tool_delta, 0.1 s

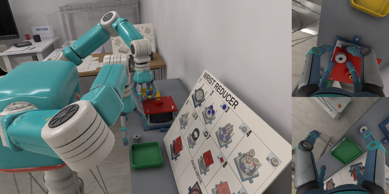R -96 400 603, -1 100 1, 100 1 8, 121, tips 0 -67 123, 67 0 123, 0 67 123, -67 0 124. L -36 416 872, 0 100 -1, 36 1 93, 45, tips 0 29 123, 29 0 123, 0 -29 123, -30 0 124. Base. Camera 510, -3 43 90, 100 8 0

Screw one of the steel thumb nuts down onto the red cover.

R500500500t500500500i500500500m500499500r500500500 L499500500500500454501t500500500i500500499m500500500r500500500 B500500500
